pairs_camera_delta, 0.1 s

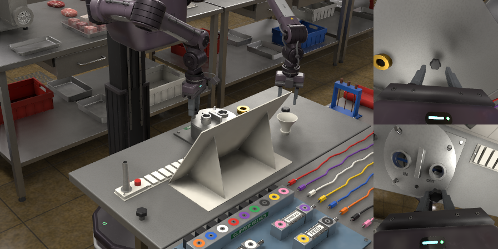R 27 -52 1958, -1 88 48, -46 42 -78, 30. L 410 -97 2136, -1 87 48, 98 11 -17, 50. Base. Camera 1013, 1 -87 -49

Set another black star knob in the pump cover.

R: position x=-1 y=-1 z=+1 rotation rx=-0.2 ry=+25.0 rz=+13.7 grip=-30 | L: position x=+0 y=+0 z=+0 | base forward=+0 left=+0 turn_left=+0.0
